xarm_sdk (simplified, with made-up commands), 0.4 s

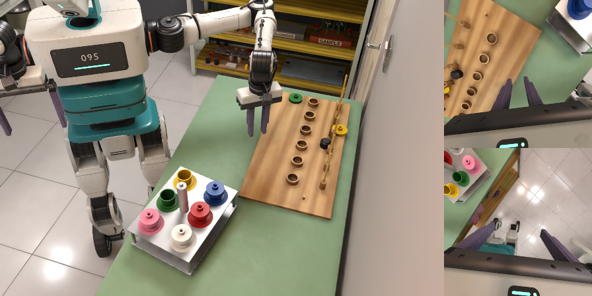R 341 -151 317, 0 0 -100, 0 -100 0, 128. L 299 467 131, 1 0 -100, 9 -100 0, 33. Base. Camera 1232 155 1055, -68 14 -72, 21 98 -1
right.set_servo_cartesian([341.0, -150.6, 316.5, -179.9, 0.1, 0.0])
right.set_gripper_position(850)
left.set_servo_cartesian([299.0, 466.7, 130.7, 180.0, -0.4, 5.2])
left.set_gripper_position(218)
base.move(0.0, 0.0, 0.0)

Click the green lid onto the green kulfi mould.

right.set_servo_cartesian([341.0, -150.6, 316.4, -180.0, 0.0, 0.0])
left.set_servo_cartesian([223.0, 536.0, 112.7, 180.1, -0.2, 5.3])
